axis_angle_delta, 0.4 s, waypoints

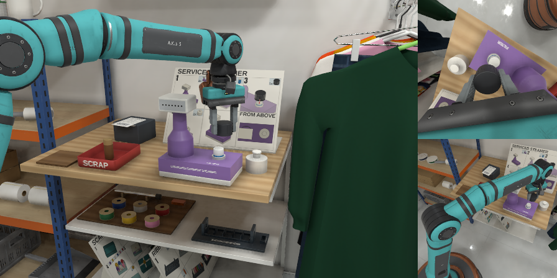R 831 -65 143, 0 0 -100, -91 42 0, 49. Camera 30 -729 443, 71 64 -30, 67 -75 -1

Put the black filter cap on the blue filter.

position: -2.3 0.0 -0.2; rotation: -0.14 0.27 0.95 1.0; gripper: 3.9
